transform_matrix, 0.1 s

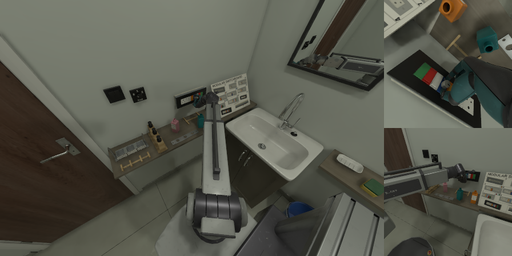R 679 -434 210, 100 -7 0, 0 -1 -100, 10, tips 14 28 121, 15 68 123, 6 36 87, -9 32 78, -18 32 70. Base. Camera 14 121 770, 55 -43 -72, -62 -79 0
matrix: -0.075 -0.003 0.997 0.679 -0.997 -0.014 -0.075 -0.434 0.014 -1.000 -0.002 0.210; gripper: 0.010; thumb: 0.014 0.028 0.121; index: 0.015 0.068 0.123; middle: 0.006 0.036 0.087; ring: -0.009 0.032 0.078; little: -0.018 0.032 0.070
base: 0.000 0.000 0.000

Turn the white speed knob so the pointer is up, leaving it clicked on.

matrix: -0.073 -0.010 0.997 0.691 -0.997 -0.012 -0.073 -0.434 0.013 -1.000 -0.009 0.209; gripper: 0.000; thumb: 0.017 0.051 0.113; index: 0.018 0.045 0.117; middle: 0.006 0.034 0.083; ring: -0.009 0.031 0.074; little: -0.016 0.031 0.066
